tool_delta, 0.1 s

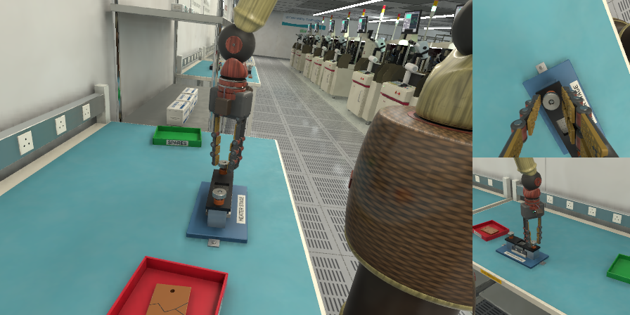R 4 305 713, 0 100 1, 90 1 -44, 37. Camera 1257, 4 38 92, 99 -11 0

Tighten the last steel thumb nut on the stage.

R499500499501500446500
